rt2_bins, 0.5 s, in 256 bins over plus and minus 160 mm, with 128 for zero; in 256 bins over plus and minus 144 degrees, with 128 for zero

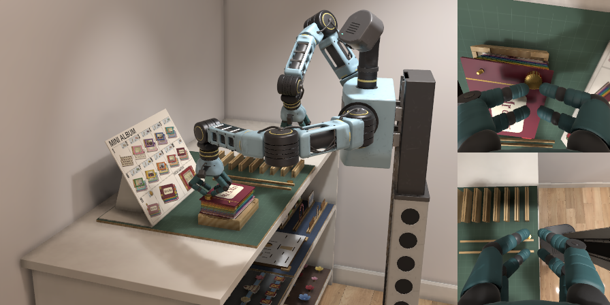R 283 -103 1029, -7 -47 -88, -99 15 0, 11, tips 19 -13 130, 19 14 131, -19 14 131, -19 -14 131. L 509 234 909, 0 -9 -100, 100 -5 0, 12, tips 19 14 108, 19 -14 106, -19 -13 107, -19 13 107. Base. Camera 57 2023 1669, 20 -93 -32, -98 -21 0

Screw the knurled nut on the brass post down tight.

0 128 128 128 128 128 128 230 128 128 128 128 128 128 128 128 128 128 128 128 127 127 129 128 128 126 231 128 128 128 128 128 128 128 128 128 128 128 128 128 128 128
